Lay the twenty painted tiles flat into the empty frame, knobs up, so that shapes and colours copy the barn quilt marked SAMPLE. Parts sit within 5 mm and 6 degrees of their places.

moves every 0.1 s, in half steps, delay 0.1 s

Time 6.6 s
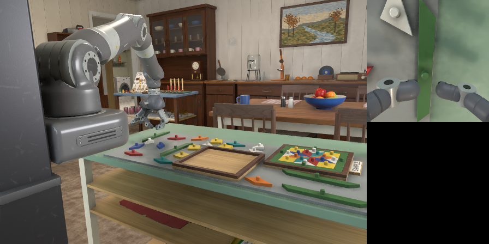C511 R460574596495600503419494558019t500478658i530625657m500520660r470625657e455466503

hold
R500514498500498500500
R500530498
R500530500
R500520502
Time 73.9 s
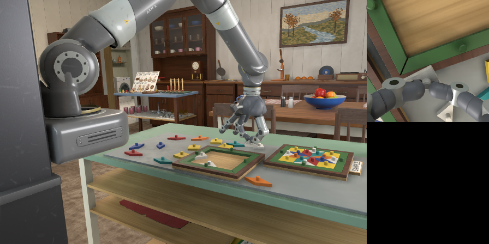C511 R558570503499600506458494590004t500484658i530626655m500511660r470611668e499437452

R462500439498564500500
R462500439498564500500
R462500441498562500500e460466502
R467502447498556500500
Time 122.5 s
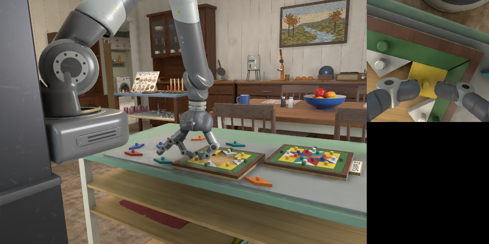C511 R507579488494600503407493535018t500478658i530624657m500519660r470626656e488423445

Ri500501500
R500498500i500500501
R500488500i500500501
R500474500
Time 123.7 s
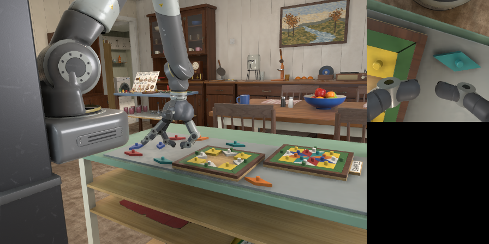C511 R487571500494600503408494537018t500478658i530623658m500519660r470625657e473417452

R411500553500504500500
R411500553500504500500
R409502553500504502500
R409506553
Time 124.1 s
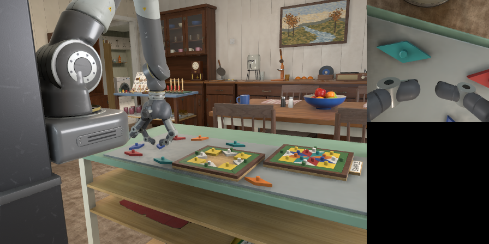C511 R467571513495600502409494540018t500478658i530623658m500519660r470625657e463418461

R417514552502502500500
R426522544502502500500
R441524536500502500500
R459522523e473518533
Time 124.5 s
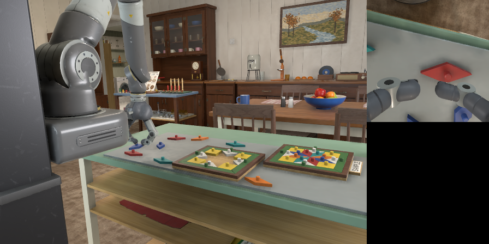C511 R449575523495600503409494542018t500478658i530623658m500519660r470625657e455422471

R478516512e483510519
R491506506502500502500
hold
hold
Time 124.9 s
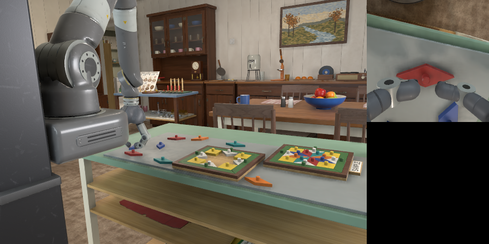C511 R445577526495600503410494543018t500478658i530623658m500519660r470625657e453423474

hold
R500512498t500505500m500495500
R500524498
R500522500t500505500m500495500
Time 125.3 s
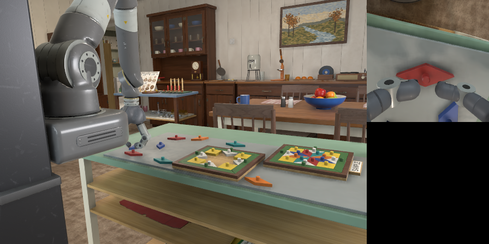C511 R445579526494600503410494542014t500480658i530623658m500517660r470625657e454425475

R500510502t500504500m500495500
Rt500504500m500495500
Rt500499500m500498500
Rt500500499i500501499m500497498r500499501
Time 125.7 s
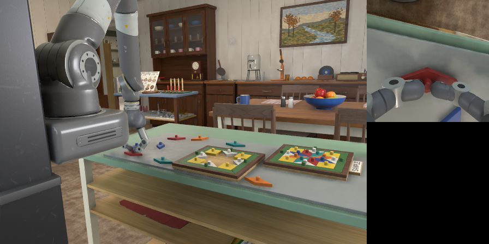C511 R445581526494600503410494542007t500483658i530623658m500513661r470625657e454426476

R500500498t500501498i500498502m500495497r500496503
R500492498t500502498i500496504r500494505
R500482500t500503498i500495504r500494505
R500468500t500504498i500495504m500496498r500492506
R500456500i500494504m500495498r500492506
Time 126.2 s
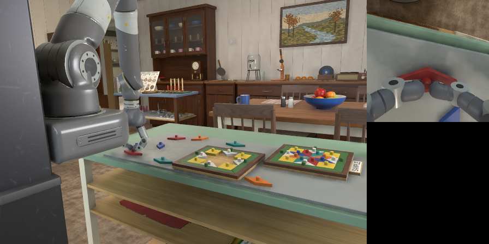C511 R445579526494600503410494542005t500483658i530618663m500512660r470619662e453423473

R500456500i500492506m500494497r500492506
R500466500t500505498i500492506m500493497r500492505
R502482500i500492505r500492505
Ri500494504r500492505
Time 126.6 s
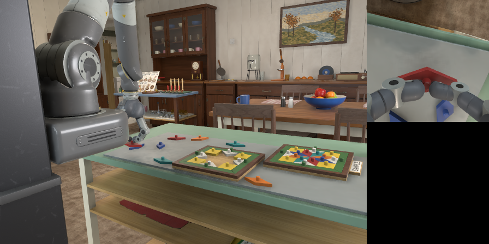C511 R445570526495600503410494542005t500484658i530610669m500512660r470609669e453419468

Ri500496503m500492496r500492505
Rt500505497i500495503r500493504
Ri500502499r500504498
Rr500506497
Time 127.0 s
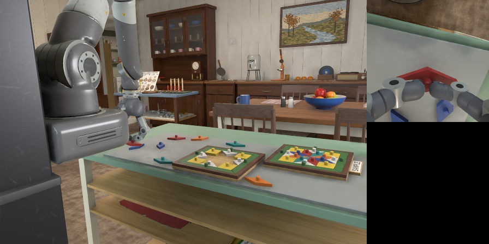C511 R445570526494600503410494542004t500484658i530604673m500512660r470600674e453419468

hold
Ri500502499r500505497
Ri500502499
hold
Rr500502499
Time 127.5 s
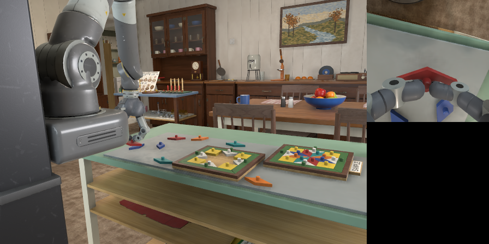C511 R445570526494600503410494542004t500484658i530609670m500512660r470609669e453419468

Ri500502499r500502499
hold
hold
R515498493i500505496r500505496
R534498484500498500500i500505496r500506495
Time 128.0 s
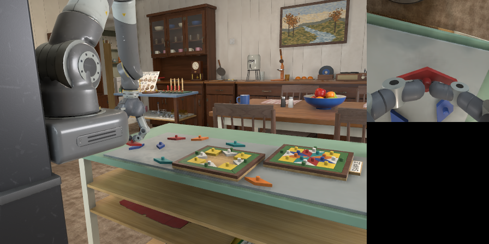C511 R446570525495600503410494542004t500484658i530610669m500512660r470612668e454419468

R555500477500494500500r500507495
R572500470500494498500i500505496r500509493
R583500464500494498500r500509492
R589500461500492498500i500505496
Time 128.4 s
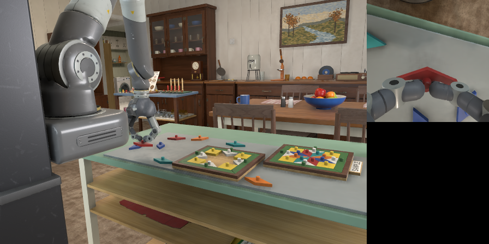C511 R461570519495600503408494538004t500484658i530610669m500512660r470622660e461418463

R591500461498492498500
R591500461498492498500
R591500461500492498500
R591500461500494498500
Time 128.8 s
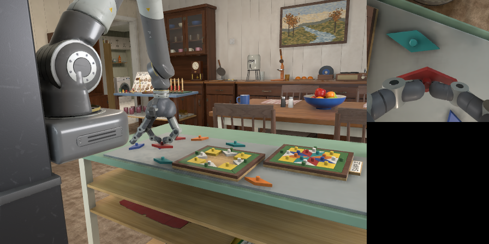C511 R481570510496600502405495532004t500484658i530610669m500512660r470620661e471418456

R591500461500494498500
R591500461500492498500
R589500461500492498500
R589500463500494498500
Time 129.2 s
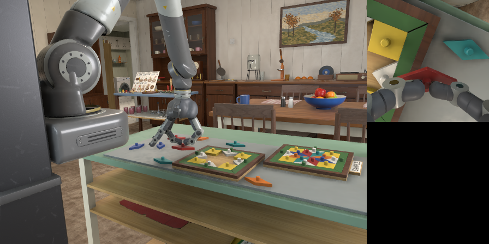C511 R501570501496600502404496526004t500484658i530610669m500512660r470620661e480419449

R582502466500494498500e527508481
R570504470500494498500
R549508478
R532512487500498498500
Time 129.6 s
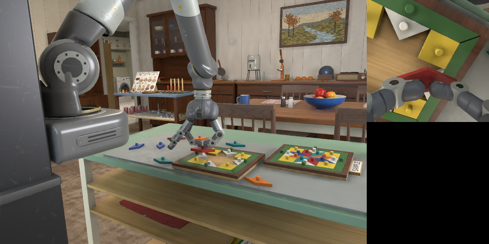C511 R516571494497600502403497522004t500484658i530610669m500512660r470620661e486422445

R515520493
R504524499
R500516500
hold
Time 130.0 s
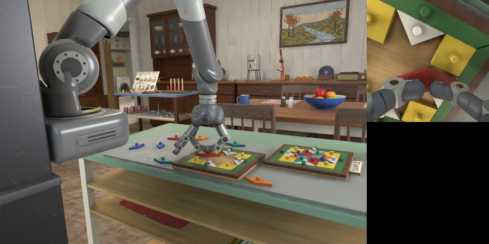C511 R519575494497600501402497522004t500484658i530610669m500512660r470620661e489424446

hold
hold
R500500502
R500502502
R500508500
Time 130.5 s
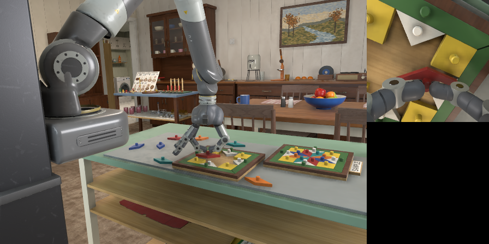C511 R519575494498600502402497522004t500484658i530610669m500512660r470620661e489425446

R498510500
R496510501
R494510501
R494510501
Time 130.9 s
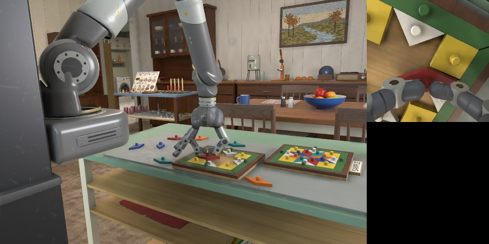C511 R518577494498600502402497522004t500484658i530610669m500512660r470620661e490426448

R494508503
hold
hold
Rt500504498i500504497m500494497r500504497
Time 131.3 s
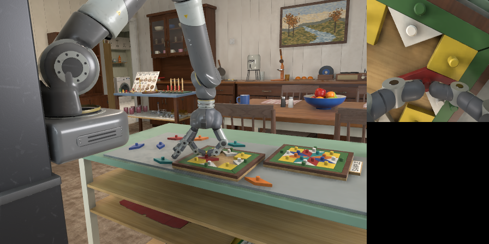C511 R517579494498600501402497522004t500484658i530610669m500511660r470620661e490426448

Rt500501499i500501499m500498499r500501499
Rt500499500i500501500m500501500r500499500
Rt500498500m500502500r500499501
Rt500496500m500504500
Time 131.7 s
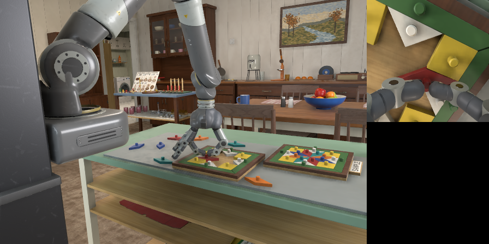C511 R517579494498600502402497522005t500483658i530609670m500511660r470620661e490426448

Rt500495500i500501500m500505500
Rt500495500i500507495m500507500r500501499
Rt500498500i500510492m500505500r500502498
Ri500510491r500503497
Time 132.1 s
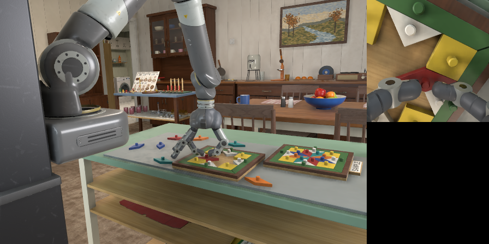C511 R517579494498600501402497522016t500478658i530613667m500518660r470621661e490426449

Ri500509492r500504496
Ri500509492r500505496
Ri500507494
R500496500i500507494
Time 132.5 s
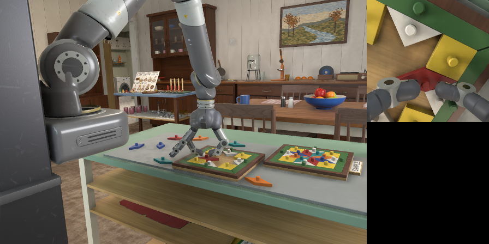C511 R517579494498600502402497522018t500478658i530619662m500519660r470623659e490426449

R500482498i500503497
R498468498i500505496
R482464501i500504496
R460470504500502500500
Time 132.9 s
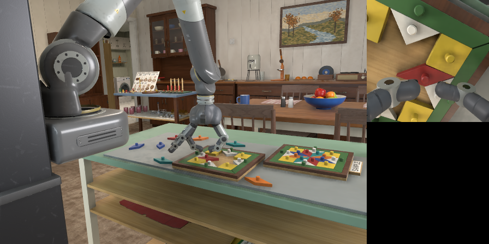C511 R516573494498600502402497522018t500478658i530621660m500519660r470625657e486422446

R435484509498504502500
R414496510499506504500i500505496
R403504512501506504500i500503497
R395508513500506502500i500503497
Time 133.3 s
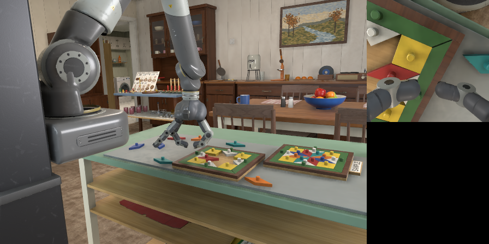C511 R498571497496600502404496526018t500478658i530624658m500519660r470625657e478418448

R403516512500506502500i500501499
R416526510501506504500
R442526507
R462520504500502502500
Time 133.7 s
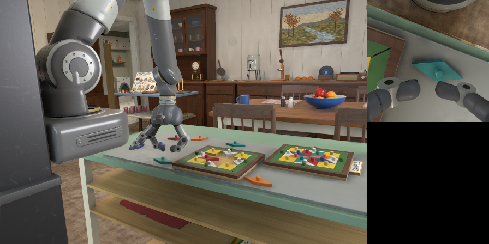C511 R480576499495600502405495530018t500478658i530625656m500519660r470625657e472418455

R480512501
hold
hold
hold
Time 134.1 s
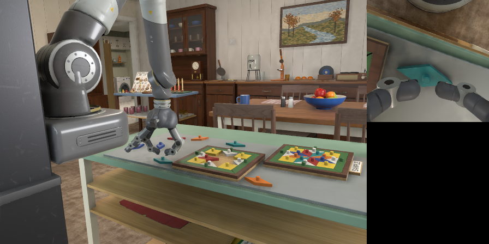C511 R477578499495600502405494531018t500478658i530625657m500519660r470625657e472419457

R500512500t500504500m500496500
R500522500t500505500m500495500
R500520502t500505500m500495500
R500510500t500504500m500495500
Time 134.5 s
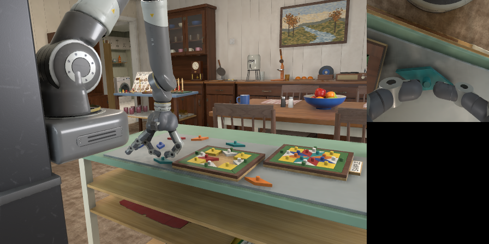C511 R477581499494600502405494530010t500482658i530625657m500515660r470625657e473421459

Rt500504500m500495500
Rt500504500m500495500
Rt500500499m500499499
Rt500501498i500496503m500496497r500497502
R500494500i500493506m500495496r500494505
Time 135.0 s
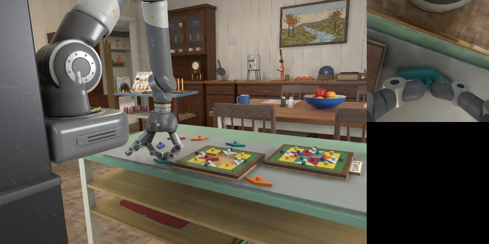C511 R477581499494600502405494530005t500484658i530624657m500512660r470624658e473421459

R500482500t500503498i500493506r500493506
R500466500i500492506m500495498r500492506
R500456500t500504498i500492506m500494498r500492506
R500458500i500492506r500492506
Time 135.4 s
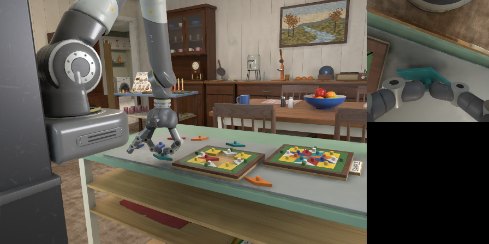C511 R477574499495600502405494530004t500484658i530615665m500512660r470615665e471417454

R500466500t500505498i500492505m500493497r500492505
R500482500t500505497i500492505r500492505
Ri500492505m500492496r500492505
Ri500492505r500492505
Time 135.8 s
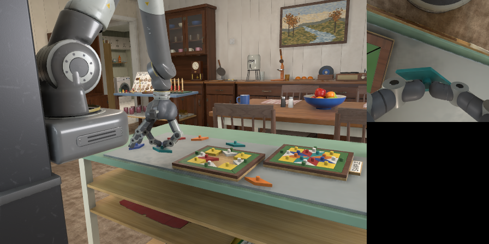C511 R477570499495600502405494530004t500484658i530605671m500512660r470606671e469415451

Ri500492504r500492504
Ri500505497r500505497
Ri500506497r500506497
Ri500506497r500506497
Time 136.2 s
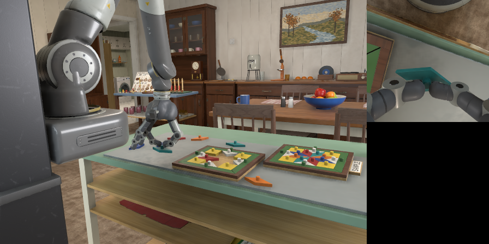C511 R477570499494600502405494530004t500484658i530605672m500511660r470605671e469415451

Ri500505497r500505497
Ri500505496r500505496
Ri500505496r500505496
Ri500505496r500505496
Ri500505496r500505496
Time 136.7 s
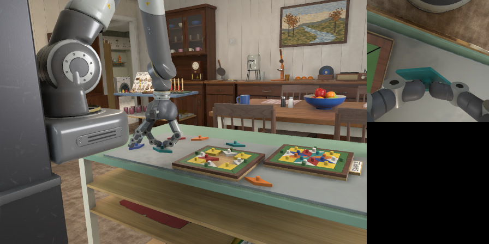C511 R477570499494600502405494530004t500484658i530611668m500511660r470611667e469415451

hold
hold
R516498501500506500500i500508494r500508494
R535498502500510500500
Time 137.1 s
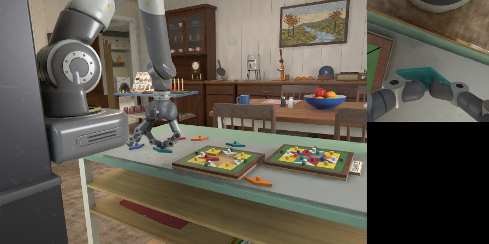C511 R477570499494600502405494531004t500484658i530615664m500511660r470615664e470415451

R557500503500514500500i500507495r500507495
R575500502502520498500i500505496r500505496
R588500504501524496500i500505496r500504496
R594500503501524496500
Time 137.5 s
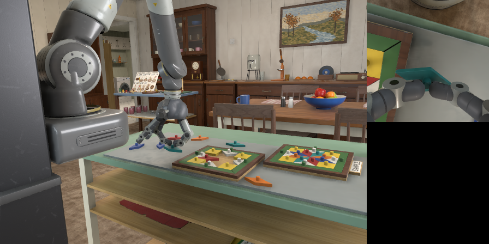C511 R492570500496600503410495543004t500484658i530624658m500511660r470624657e475417450

R596500505502524498500
R594500505500524498500
R585502502499522496500
R571504503501518496500
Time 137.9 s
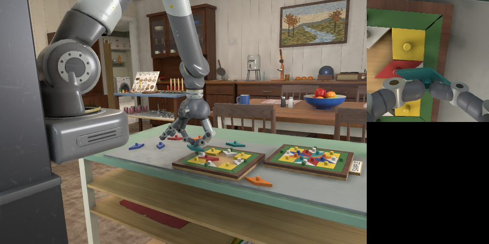C511 R513570501498600504419496559004t500484658i530627655m500511660r470626655e483421450

R553506502501514496500
R533512503500510498500e508512515
R515520504
R504524501
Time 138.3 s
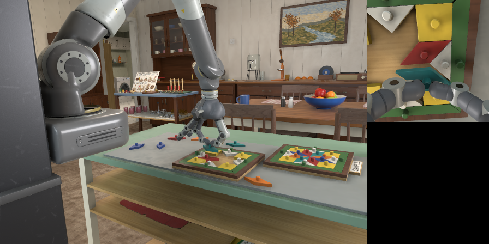C511 R523572501500600504425497567004t500484658i530627655m500511660r470626655e486425452

R500516498
hold
hold
hold
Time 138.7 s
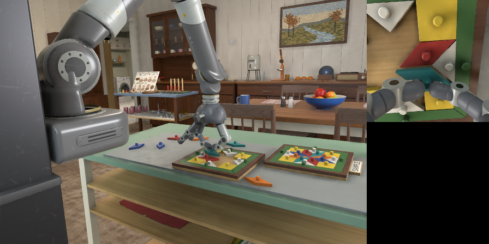C511 R523575501500600504425497567004t500484658i530627655m500511660r470626655e487426453

R502500500
R500502500502498498500
R500508500
R500510500
R500512502500502500500
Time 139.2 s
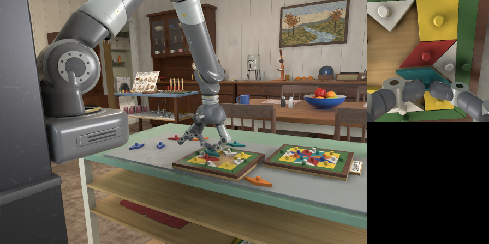C511 R523576501501600505425498566004t500484658i530627655m500511660r470626655e487426453

R499510504
R497508505500502500500
R498506502
R498504500500502500500
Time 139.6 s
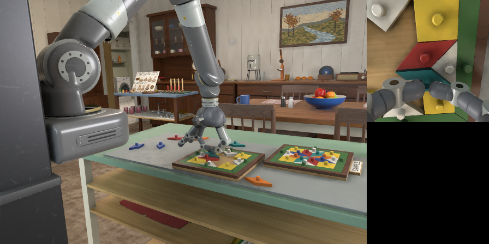C511 R523578502501600505426498567004t500484658i530627655m500511660r470626655e488428455

hold
R498500500
hold
Rt500504498m500494497r500499501
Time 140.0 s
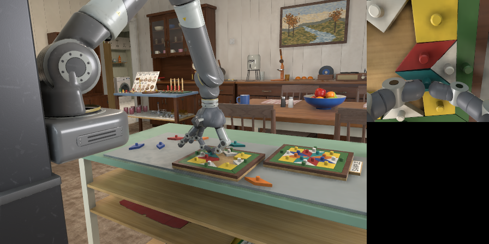C511 R523579502501600505426498568004t500484658i530627655m500511660r470626655e488428455

Rt500501499m500498499r500500501
Rt500499500m500501500r500500499
Rt500498500m500503500r500500499
Rt500496500m500504500r500500499
Rt500495500m500505500
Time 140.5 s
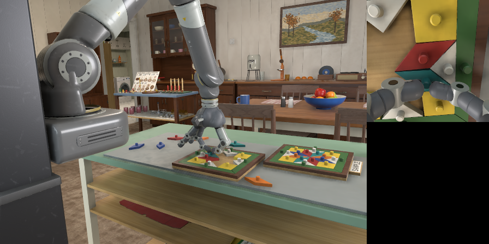C511 R522579502501600505426498568008t500482658i530627655m500513660r470624657e488428455

Ri500499501m500506500r500502499
Rm500505500r500500501
Ri500498501
Ri500499501r500499501
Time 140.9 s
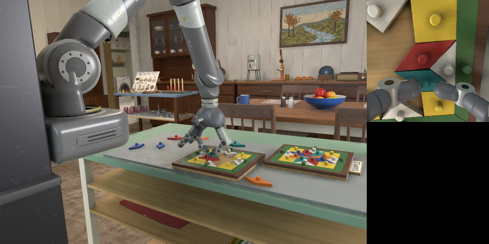C511 R523579502501600505426498568017t500478658i530625656m500519660r470625656e488428455

hold
hold
R500496500
R500482500
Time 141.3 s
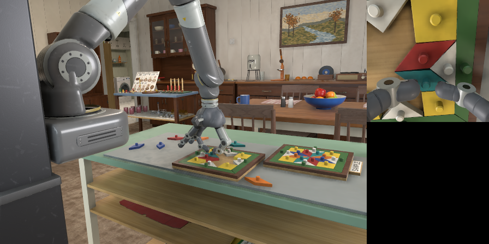C511 R523578502501600505426498568018t500478658i530625656m500519660r470625657e487428455

R498468500
R488464512500504500500
R474470527500510502500
R456484544498518502500
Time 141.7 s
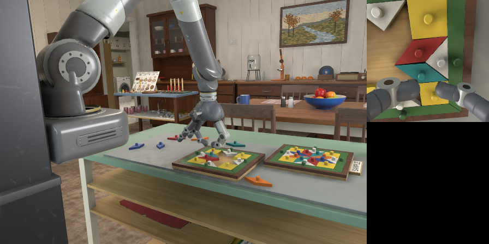C511 R520571505501600505429497570018t500478658i530625657m500519660r470625656e483424453

R442496556498522502500
R432500566500526502500
R428500570500528502500
R426500571500528502500
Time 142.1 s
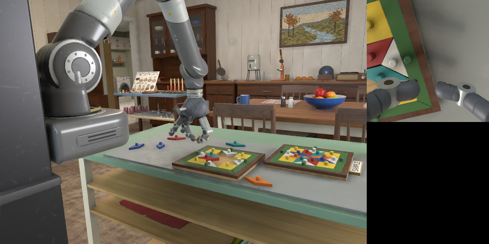C511 R506571519500600504444496583018t500478658i530625657m500519660r470625656e475424463

R425500573500528502500
R426500571500526502500
R426500571502526502500
R426504571502528502500
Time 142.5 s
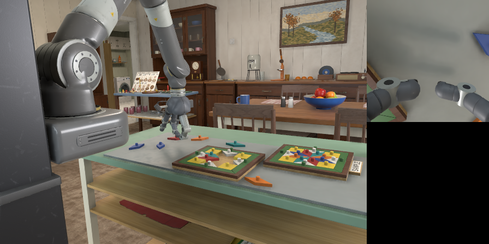C511 R487571537500600505466495594018t500478658i530625657m500519660r470625656e465427473

R426508571502528502500
R433516564502524502500
R444524554502520502500
R462524539502514502500e471526533
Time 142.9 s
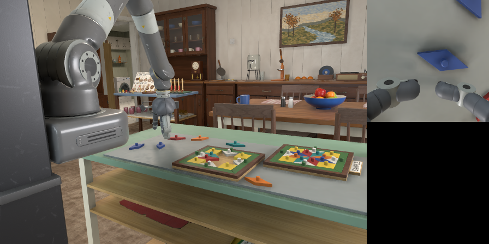C511 R475575549500600505482495598018t500478658i530625657m500519660r470625656e456432482

R474520527502510502500e480518524
R486510512
hold
hold
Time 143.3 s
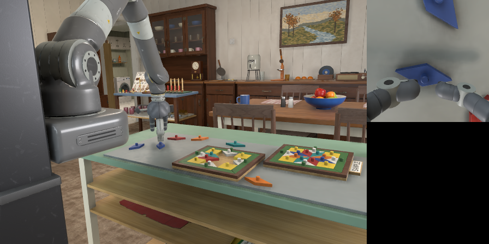C511 R471577553499600506487494599018t500478658i530625657m500519660r470625656e453434485

hold
R500514498t500505500m500496500
R499526496t500506500m500495500
R502522498m500495500
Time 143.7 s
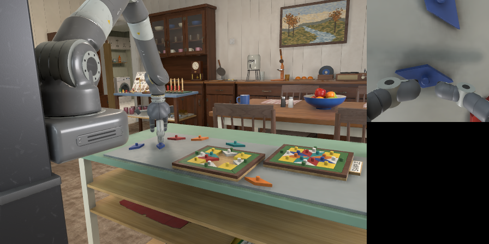C511 R471580552499600506487494599013t500481658i530625657m500517660r470625656e454436486

R502510500t500504500m500495500
Rt500503500m500495500
Rt500503500m500495500
Rt500500499i500499501m500498499r500499501
Rt500501498i500497503m500496497r500496504
